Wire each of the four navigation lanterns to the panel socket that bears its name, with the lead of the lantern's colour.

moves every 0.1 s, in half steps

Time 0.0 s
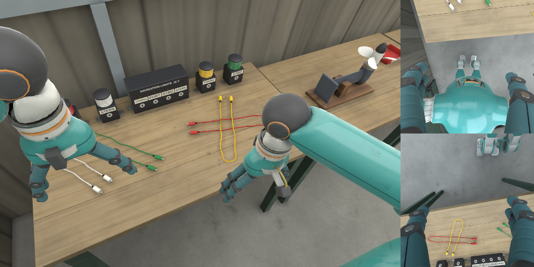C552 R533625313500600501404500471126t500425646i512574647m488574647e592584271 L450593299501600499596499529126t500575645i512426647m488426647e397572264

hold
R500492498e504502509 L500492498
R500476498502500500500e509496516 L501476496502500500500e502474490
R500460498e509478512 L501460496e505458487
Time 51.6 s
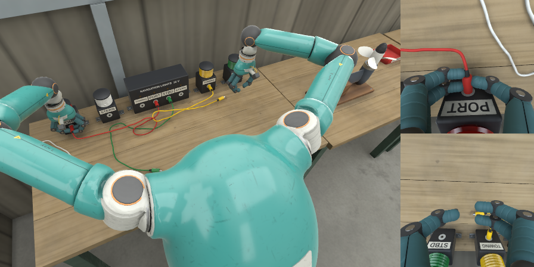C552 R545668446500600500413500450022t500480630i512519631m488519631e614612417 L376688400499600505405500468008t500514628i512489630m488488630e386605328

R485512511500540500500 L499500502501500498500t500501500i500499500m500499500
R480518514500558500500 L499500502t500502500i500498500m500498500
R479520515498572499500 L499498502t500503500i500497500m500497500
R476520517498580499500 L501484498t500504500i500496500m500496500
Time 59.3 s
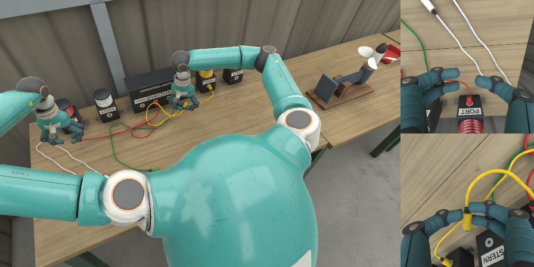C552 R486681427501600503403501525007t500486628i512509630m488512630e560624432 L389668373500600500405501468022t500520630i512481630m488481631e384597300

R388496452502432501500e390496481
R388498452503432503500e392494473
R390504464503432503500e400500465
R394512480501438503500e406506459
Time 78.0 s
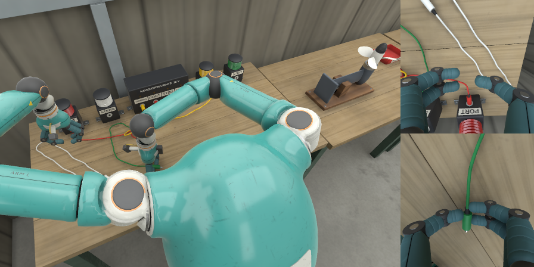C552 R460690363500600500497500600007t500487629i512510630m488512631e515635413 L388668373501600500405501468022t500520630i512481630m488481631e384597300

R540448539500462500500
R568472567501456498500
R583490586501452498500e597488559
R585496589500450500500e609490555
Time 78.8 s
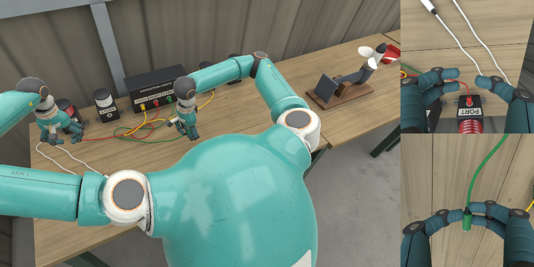C552 R492681396501600501433500574007t500487629i512510630m488512630e557629432 L388668373501600500405501468022t500520630i512481630m488481631e384597300

R584498586501450498500
R586498587503450499500
R586498587503450499500
R584500586503450499500e612476477
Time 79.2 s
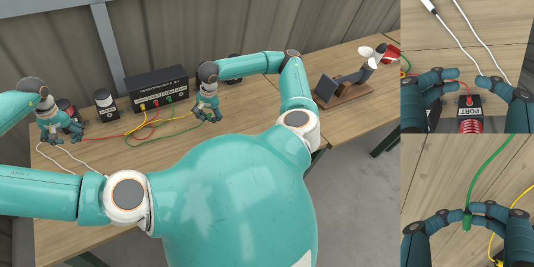C552 R511681415501600503410500544007t500487629i512510630m488512630e584626431 L388668373501600500405501468022t500520630i512481630m488481631e384597300

R584500586500448500500
R586498587501448498500
R586498587503450499500
R584498586504450501500
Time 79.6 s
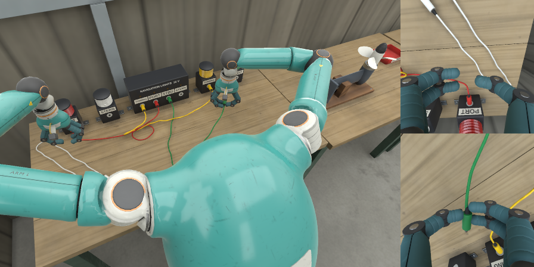C552 R528681432500600503401500512007t500487629i512510630m488512630e605621424 L389668373501600500405501468022t500520630i512481630m488481631e384597300

R586498587502448501500
R584498588503448499500
R575504594502450501500e530484477
R564512596502454501500
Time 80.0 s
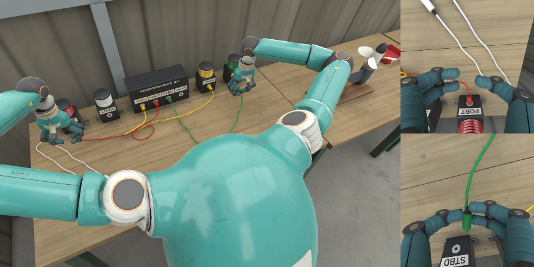C552 R547681452499600504403500474007t500487629i512510630m488512630e615617417 L389668373501600500405501468022t500520630i512481630m488481631e384597300

R534522590502470501500
R503534581
R486534563503498499500
R481528544
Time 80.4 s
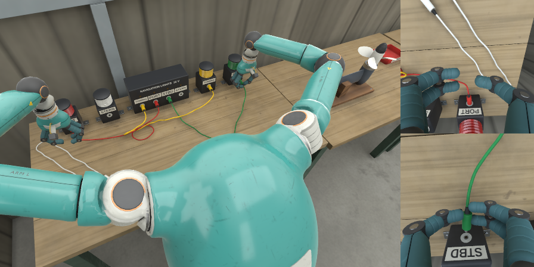C552 R553686471498600504409499458007t500487629i512510630m488512630e610622421 L389668373501600500405501468022t500520630i512481630m488481631e384597300

R487514523
R495504507
hold
hold
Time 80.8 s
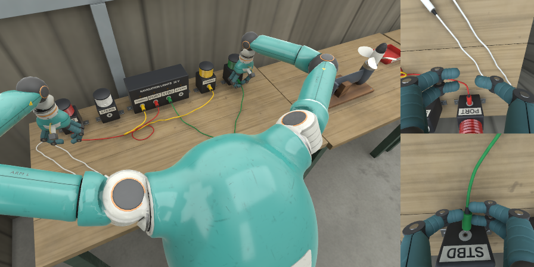C552 R551689475498600505409500458007t500487629i512510630m488512630e607624423 L389668373501600500405501468022t500520630i512481630m488481631e384597300

hold
R501500503500494500500
R503498503500490500500
R503498503499488502500
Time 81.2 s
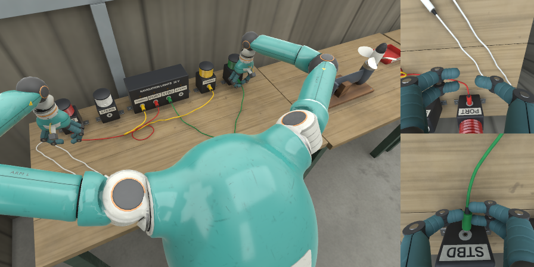C552 R551689476498600505411500455007t500487629i512510630m488512630e607624423 L388668373501600500405501468022t500520630i512481630m488481631e384597300

R505498504499488502500
R502500507500492500500
R497500507
R495500509
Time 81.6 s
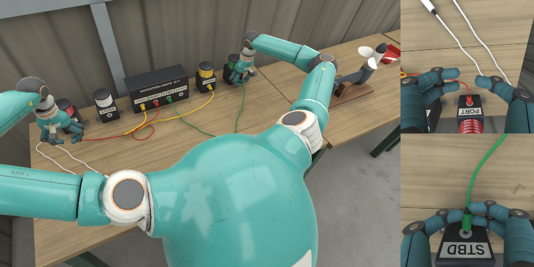C552 R551689477497600504414500449007t500487629i512510630m488512630e607625423 L389668373501600500405501468022t500520630i512481630m488481631e384597300

R496498509
R496498511
R493498512
R493500512
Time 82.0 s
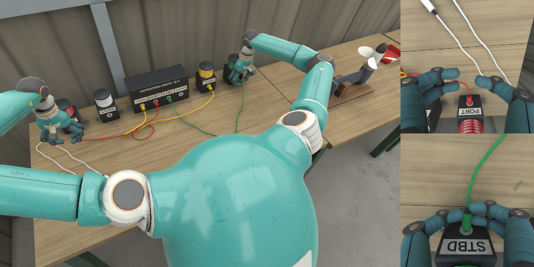C552 R551689478497600504414500449007t500487629i512510630m488512631e605625424 L389668373500600500405501468022t500520630i512481630m488481631e384597300

R492500514502500501500
R491498518
R491498518
R491498518
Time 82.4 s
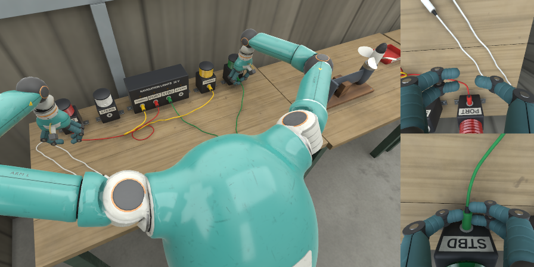C552 R550689480498600504414500449007t500487629i512510630m488512630e604626424 L389668373500600500405501468022t500520630i512481630m488481631e384597300

R490500520
R490500520
hold
hold
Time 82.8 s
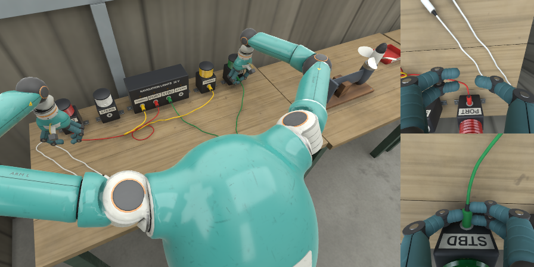C552 R550688481498600504414500449007t500487629i512510630m488512631e603626425 L389668372500600501405501468022t500520630i512481630m488481631e384597300

R495500507i500492496m500491496 L507506498500520500500
R497500501t500504497i500498498m500496497 L516510491500542500500
R497500501t500497500i500505500m500504499 L525514486498558499500
R497498501498500499500t500494501i500509501m500507500 L529516481498570499500
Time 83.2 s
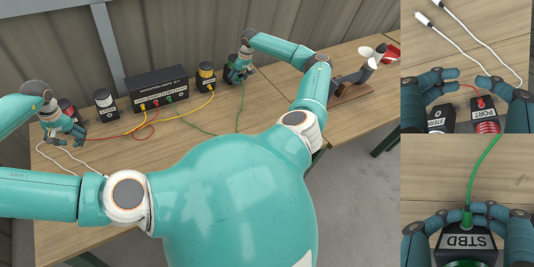C552 R550688481497600505414500449009t500485629i512511630m488513630e604626424 L392670371501600500400501495022t500520630i512481630m488481631e384597298

R499482497t500494501i500509501m500507500 L535516477500580500500
R504464489t500494501 L537516476500584500500
R515454474t500498500i500502500 L537516476500586500500
R522454455e539464477 L537516476500586500500
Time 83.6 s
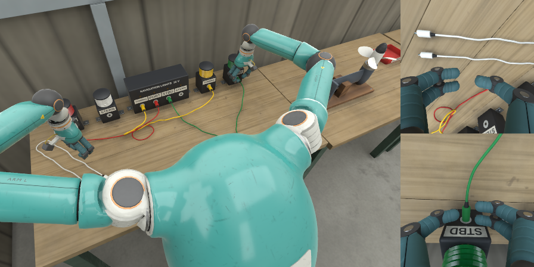C552 R551682478497600504414500449023t500479630i512520631m488519630e606622423 L400673366500600500417500555022t500520630i512481630m488481631e384599295

R530458434 L537518476500586500500
R538464420498500499500 L538518474500586500500
R537468422494500498500 L536518473500586500500
R530468434493500497500 L537516476500586500500
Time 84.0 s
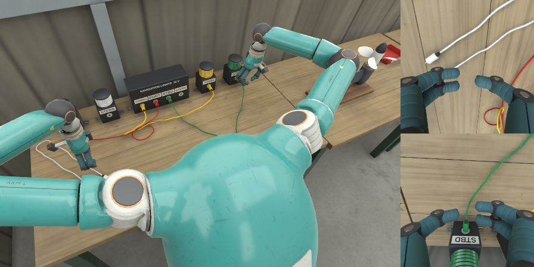C552 R558673462498600503414500449023t500480629i512519631m488519630e618614414 L408677360500600500468500595022t500520630i512481630m488481631e384600292

R521472450 L537518478500586500500e503496499
R516478463494500498500 L534516479500582500500
R510488480 L531512482500570500500
R502496494 L526512482498560499500
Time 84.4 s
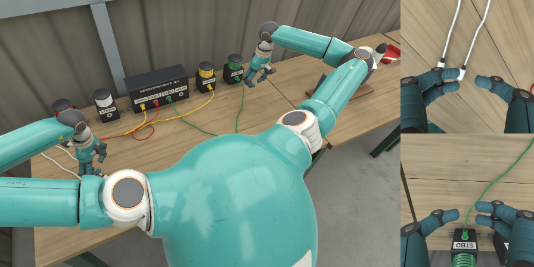C552 R562668454499600500414500449023t500480629i512519631m488519630e623610409 L416681355500600500528500596022t500520630i512481630m488481631e384600292

L520510486500548500500
L514506491500534500500
R500500500 L507504494500518500500
L503502499
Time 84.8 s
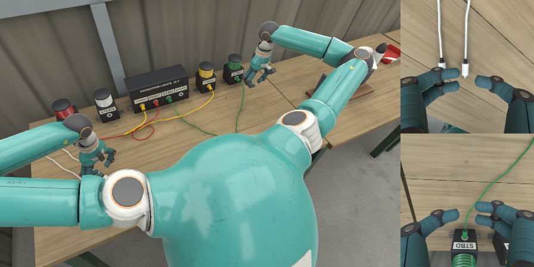C552 R562669454499600500414499449023t500480629i512519631m488519630e623610409 L419682353500600500552500585022t500520630i512481630m488481631e384600292

hold
hold
L498514499500498500500
L496528499500496500500
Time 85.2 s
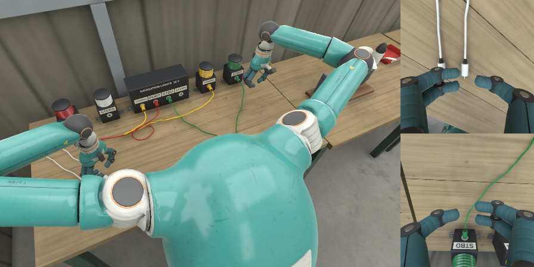C552 R562669454499600500414499449023t500480629i512519631m488519630e623610409 L419684353500600500553500585022t500520630i512481630m488481631e384600293

L496536499
L496536499501498498500
L498532499
L500528500
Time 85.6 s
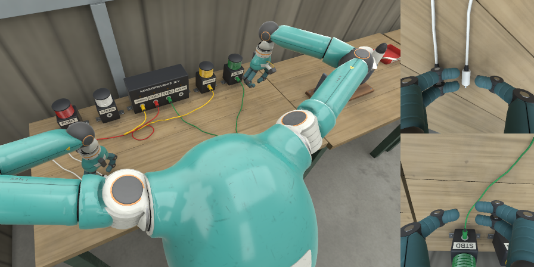C552 R562669454499600500414499449023t500480629i512519631m488519630e623610409 L418691353501600500551500586022t500520630i512481630m488481631e383602295

L501520503
L502514505
L502512505
L501512503
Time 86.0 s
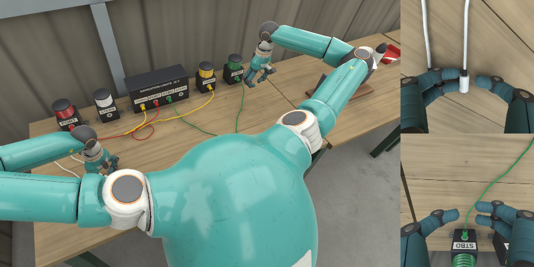C552 R562669454499600500414499449023t500480629i512519631m488519630e623610409 L419695354500600500551500586022t500520630i512481630m488481631e383603298

hold
hold
hold
L500502500
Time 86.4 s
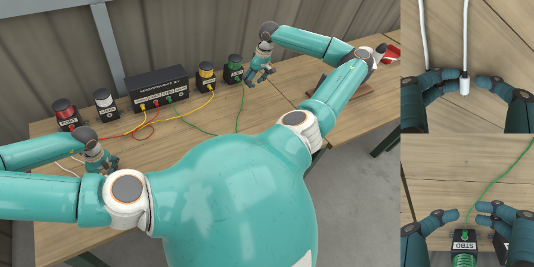C552 R562669454499600500414499449023t500480629i512519631m488519630e623610409 L419696354500600500551500586022t500520630i512481630m488481630e383603298

L500504500
hold
L500504500
hold
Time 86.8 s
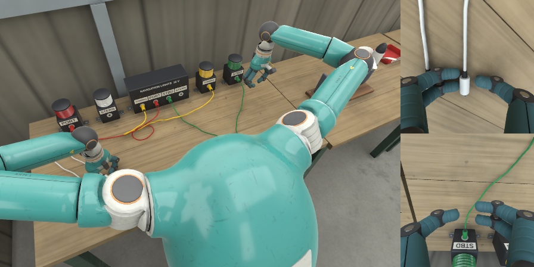C552 R562669454499600500414499449023t500480629i512519631m488519630e623610409 L419696354500600500551500586022t500520629i512481630m488481630e383603298

Li500500501
Lt500496500i500504501m500504501
Lt500495500
Li500505500m500505500
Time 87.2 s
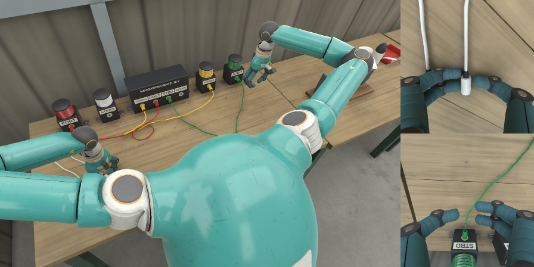C552 R562669454499600500414499449023t500480629i512519631m488519630e623610409 L419696354500600500551500586017t500517629i512483630m488483630e383603298

Lt500497500i500505500m500505500
L500504500t500497500i500505500m500505500
hold
Lt500502500i500504500m500499500
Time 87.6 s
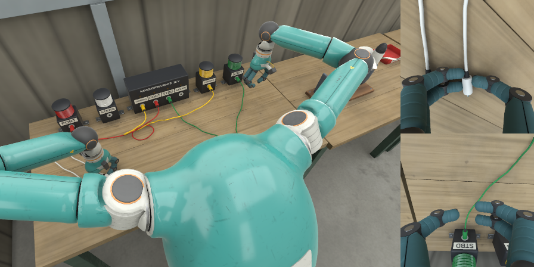C552 R562669454499600500414499449023t500480629i512519631m488519630e623610409 L419696354500600500551500586010t500515630i512488630m488487630e383603298

Lt500499499i500501500m500501500
Lt500495497i500504498m500504498
Lt500490495i500506497m500508497
L500502500500498500500t500490494i500506496m500508496
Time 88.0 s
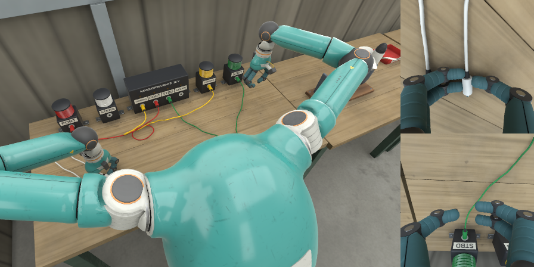C552 R562669454499600500414499449023t500480629i512519631m488519630e623610409 L419696354500600500551500586009t500514629i512489630m488487630e383603298

L500488500500494500500i500508496m500509496
L500474500500488500500t500491495
L500464500500470500500
L499460502498450499500
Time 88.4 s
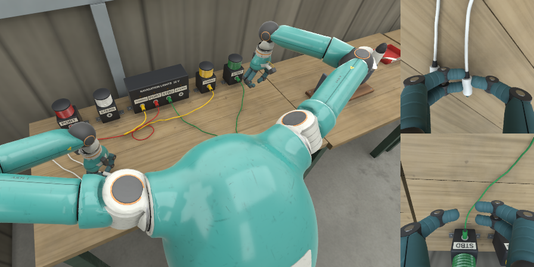C552 R562669454499600500414499449023t500480629i512519631m488519630e623610409 L419691354500600500540500592008t500513628i512489629m488488630e383602296

L499456513499432497500e505484493
L499456523499422497500e505484508
L502468539499416497500e502486529
L500482554501412498500e503488548
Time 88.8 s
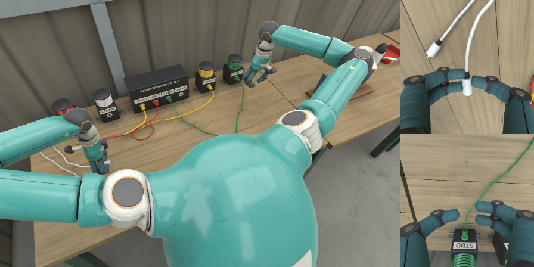C552 R562668454499600500414499449023t500480629i512519631m488519630e623610409 L419682359502600500484500599008t500513628i512489629m488488630e384599298

L500492560501412498500
L502496561501412498500
L502498561501412498500
L500498560503412499500e509488553
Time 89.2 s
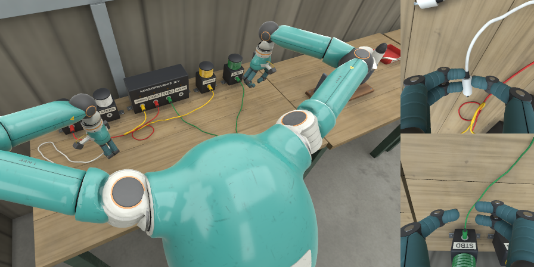C552 R562669454499600500414499449023t500480629i512519631m488519630e623610409 L419681372502600502426501567008t500513628i512489629m488488630e384598310

L500496560503412499500
L502496561503412499500
L500500560502412501500
L498502561502412501500
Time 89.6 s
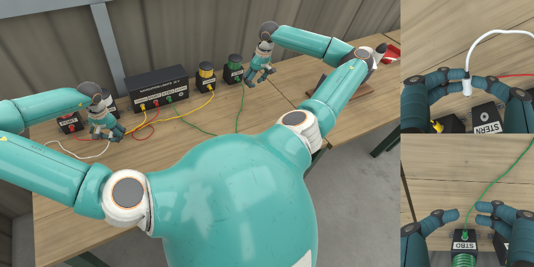C552 R562669454499600500414499449023t500480629i512519631m488519630e623610409 L419681388500600504400500498008t500513628i512490629m488488630e387596322

L495506562503418499500e519494555
L492512564503430499500
L485522567502458501500
L478532569
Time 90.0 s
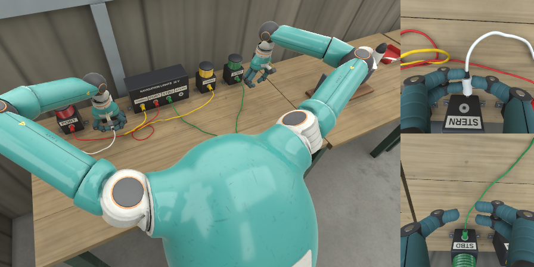C552 R562669454499600500414499449023t500480629i512519631m488519630e623610409 L416684402498600504410500457008t500513628i512490629m488488630e391597334

L479530559
L483524543
L489514522
hold
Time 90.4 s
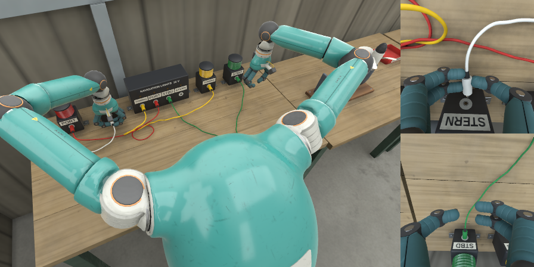C552 R562669454499600500414499449023t500480629i512519631m488519630e623610409 L413689410498600505409500458008t500513628i512490629m488488630e394601342

hold
hold
hold
L499498504500504500500
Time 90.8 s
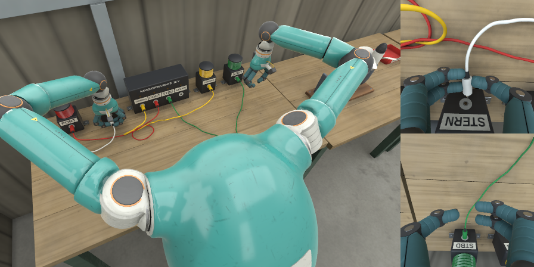C552 R562669454499600500414499449023t500480629i512519631m488519630e623610409 L413689410498600505409500458008t500513628i512489629m488488630e394601342

L497498507500508500500
L496498509500510500500
L495498509500512500500
L496498509
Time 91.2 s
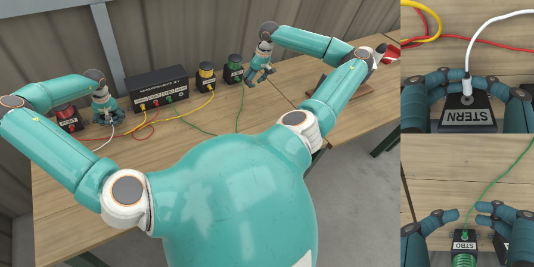C552 R562669454499600500414499449023t500480629i512519631m488519630e623610409 L411688412498600505406500465008t500513628i512489629m488488630e394602343

L496500509
L496498511
L496498511
L496498511
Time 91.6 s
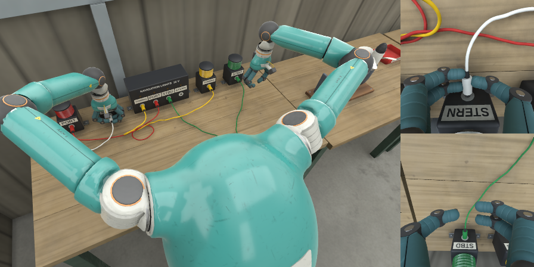C552 R562669454499600500414499449023t500480629i512519631m488519630e623610409 L411688414499600505406500465008t500513628i512490629m488488630e394603344

L494498510
L493498512
L492500516
L491498518
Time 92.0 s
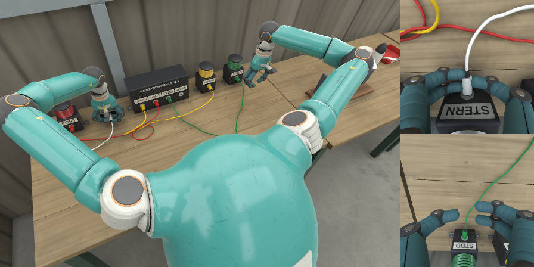C552 R562668453499600500414499449023t500480629i512519631m488519630e623610409 L410688415499600505406500465008t500513628i512490629m488488630e395603345

L490498520
hold
hold
hold
L497500507m500509496
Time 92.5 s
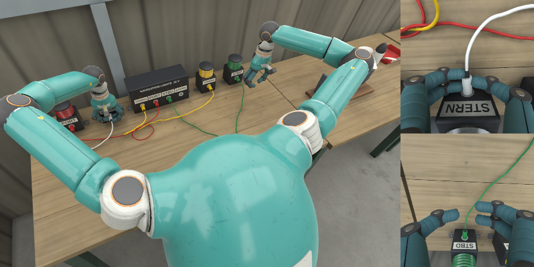C552 R562668453499600500414499449023t500480629i512519631m488519630e623610409 L410688416499600504406500466008t500513628i512489629m488488630e395604346

L500500500500500500500t500494497i500505498m500506497
L500500500t500501499i500498500m500499499
L500496500t500506501i500492501m500494500
L501480496t500507501i500491501m500493500
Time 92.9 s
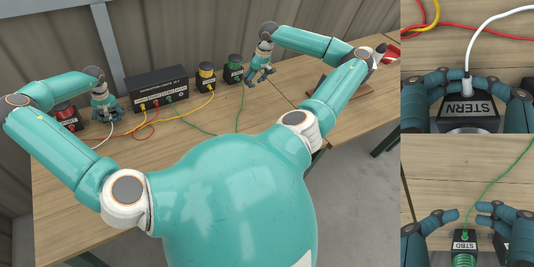C552 R562669454499600500414499449023t500480629i512519631m488519630e623610410 L410688416499600505406500466012t500515628i512487630m488486630e395603345

L504462489t500506501i500492501m500493501
L512454470t500503501i500497501m500497501
L520456448500502500500i500499500e489462457
L524468428500514500500
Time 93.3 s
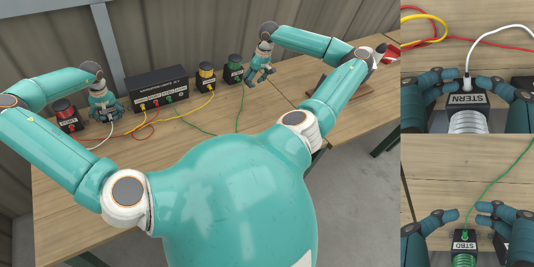C552 R562669454499600500414499449023t500480629i512519631m488519630e623610409 L413679409498600505406500466023t500521630i512481631m488480631e393597339

L521484414498530499500t500499500
L509496416498556499500
L499502425496576499500
L495506429496584500500
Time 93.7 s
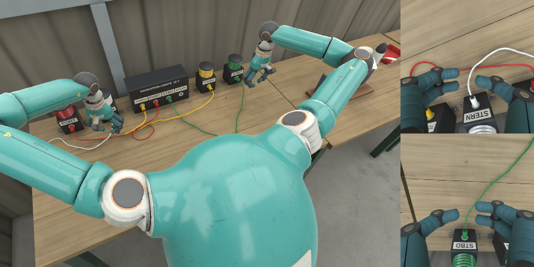C552 R562668454499600500414499449023t500480629i512519631m488519630e623610409 L415677391501600504400500505022t500520630i512481631m488480631e388596323

L495508429497586501500e485504440
L493508429497586501500
L493506431497586501500
L493508429497586501500
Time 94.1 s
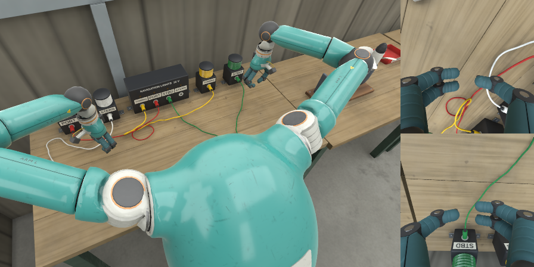C552 R562669454499600500414499449023t500480629i512519631m488519630e623610409 L414679375502600502424500565022t500520630i512481631m488480631e384598309

L493508429499586502500
L495508429499586502500
L495506431497586501500
L495506431497586501500
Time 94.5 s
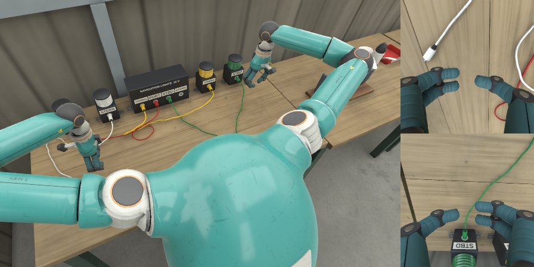C552 R562669454499600500414499449023t500480629i512519631m488519630e623610409 L413680359502600500480500598022t500520630i512481631m488480631e384600294

L494506433499582502500
L495506440501572503500
L496504449499562502500
L496504460499550502500
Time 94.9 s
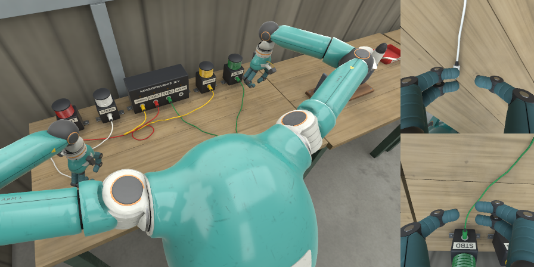C552 R562669454499600500414499449023t500480629i512519631m488519630e623610409 L412681346500600500535500594022t500520630i512481631m488480631e386602279

L498504471500536500500
L499502485500520500500
hold
hold
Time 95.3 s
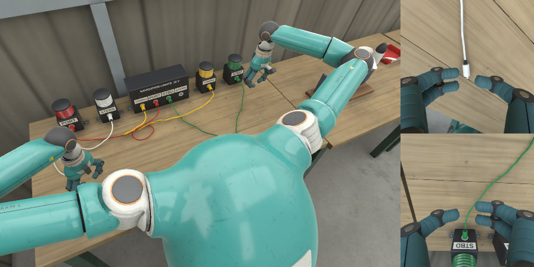C552 R562669454499600500414499449023t500480629i512519631m488519630e623610409 L412682342500600500551500586022t500520630i512481631m488480631e388603275

hold
L500516500500492500500
L501532498500484500500
L501540496498482499500
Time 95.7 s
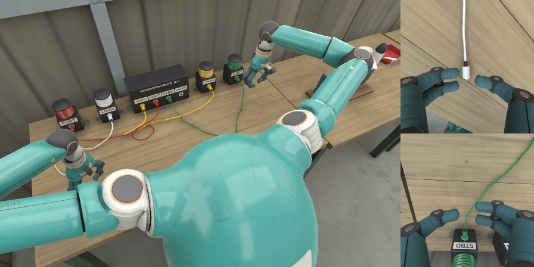C552 R562669454499600500414499449023t500480629i512519631m488519630e623610409 L412684342500600500547500588022t500520630i512481631m488480631e387603276

L501542498500484500500
L499538497500490500500
L499532497
L500524500
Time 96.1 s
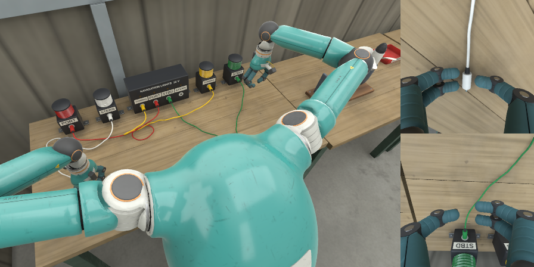C552 R562669454499600500414499449023t500480629i512519631m488519630e623610409 L412694341500600499538501592022t500520630i512481631m488480631e386604280

L502518501
hold
L500502500
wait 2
Lt500496500i500505500m500505500
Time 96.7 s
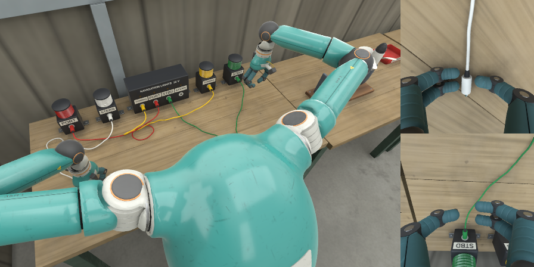C552 R562669454499600500414499449023t500480629i512519631m488519630e623610409 L412696341500600499538501592022t500520629i512481630m488481630e385604281

hold
Lt500496500
Lt500497500i500505500m500505500
Lt500497500i500505500m500505500
